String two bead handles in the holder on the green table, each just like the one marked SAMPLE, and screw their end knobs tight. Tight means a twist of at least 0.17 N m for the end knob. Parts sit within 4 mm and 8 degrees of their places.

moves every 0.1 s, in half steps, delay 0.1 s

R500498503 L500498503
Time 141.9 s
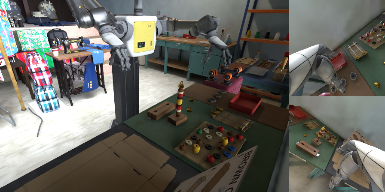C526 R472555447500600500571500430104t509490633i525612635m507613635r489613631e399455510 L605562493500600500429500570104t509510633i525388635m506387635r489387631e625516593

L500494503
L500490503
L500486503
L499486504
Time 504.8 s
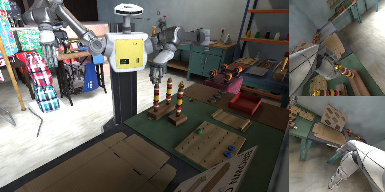C526 R390555459500600500535500406104t509490633i525612635m507613635r489613631e351483561 L518573445501600500564499577017t516466634i526432635m507434635r489454561e590533531

L499498502501602503500t500489497
L498498504501602503500t500489497
L498496504502602501500t500489497
L498498504500598500500t500489497
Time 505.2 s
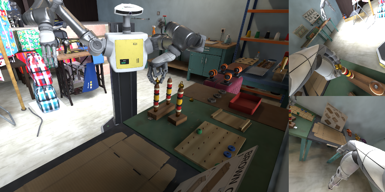C526 R390555459500600500535500406104t509490633i525612635m507613635r489613631e351483561 L518573445500600499600500507017t516466634i526432635m507434635r489454561e581539522

L498498504500566500500t500488497e422490455
L499498506503528499500t500488497
Lt500489497
Lt500489497
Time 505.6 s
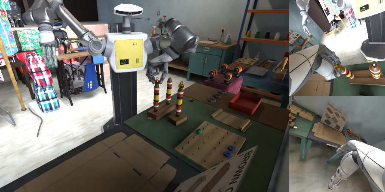C526 R390555459500600500535500406104t509490633i525612635m507613635r489613631e351483561 L518573445500600500595500469017t516465634i526432635m507434635r489454561e568539514

L501498503t500490497i499506498m500503499
L499498502500492500500t500496499i499503499m500501499
L499498502500478500500t500501500i500499500m500499500
L503498504498446499500
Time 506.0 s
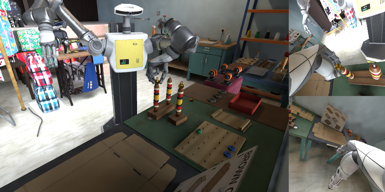C526 R390555459500600500535500406104t509490633i525612635m507613635r489613631e351483561 L518573445500600500596500471017t516466634i526432635m507433635r489454561e568539514

L505498503498412499500t500501500i500499500m500499500
L505496504499392502500i500499500m500499500e591484564
L502498505499386502500t500502500i500498500m500497500
L498498504497386501500t499504500i500496500m500496500
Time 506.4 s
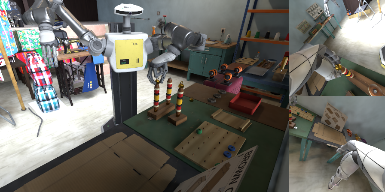C526 R390555459500600500535500406104t509490633i525612635m507613635r489613631e351483561 L518573444501600501597498525021t516468635i526430636m507432635r489454561e582538523

L498498504496386503500
L498496504496386503500i500499500r500501503
L500498504497386501500r500501506
L501498503496386498500r500501506
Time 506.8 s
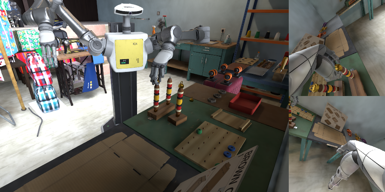C526 R390555459500600500535500406104t509490633i525612635m507613635r489613631e351483561 L518573445500600502539498592028t515471635i526427636m507428635r489454562e590529532

L499498502496388498500r500501506e449470467
L499496502496386498500r500501505
L499496502498386499500m500499500r500501504
L501496503499386497500e404476445
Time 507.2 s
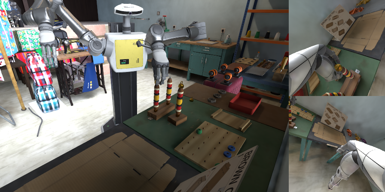C526 R390555459500600500535500406104t509490633i525612635m507613635r489613631e351483561 L518573445499600500461499592028t515472635i526427636m507428635r489456570e581523526

L501498503502388496500e394460453
L501496503500422496500e416460471
L500496504500466496500
hold
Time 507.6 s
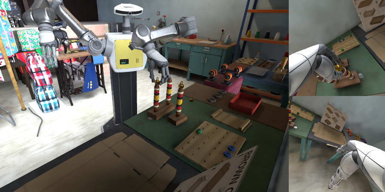C526 R389555459500600500535500406104t509490633i525612635m507613635r489613631e351482561 L518573444499600500414499550028t515472635i526427636m507427635r489456571e564516518

hold
Lt500498500i499502500
Lt501494500i499505500m500504500
Li500506500
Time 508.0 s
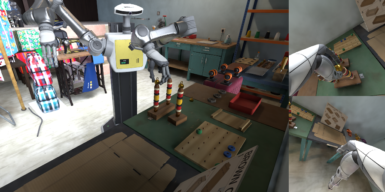C526 R390555459500600500535500406104t509490633i525612635m507613635r489613631e351483561 L518573445500600500413500550027t515471635i526428636m507427635r489456571e563516518

Lt501494500i500506500m500505500
Lt500499500i500501500m500505500
hold
Lm500505500
